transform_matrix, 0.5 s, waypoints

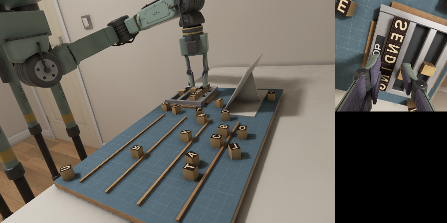R 690 199 79, 0 0 -100, -99 -12 0, 30. Base. Camera 893 -506 295, -40 83 -39, 92 36 -16
matrix: 0.117 -0.993 0.004 0.690 -0.993 -0.117 0.005 0.199 -0.004 -0.004 -1.000 0.079; gripper: 0.030
base: 0.000 0.000 0.000

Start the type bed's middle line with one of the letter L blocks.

matrix: 0.752 -0.659 0.000 0.655 -0.659 -0.752 0.003 0.092 -0.002 -0.002 -1.000 0.076
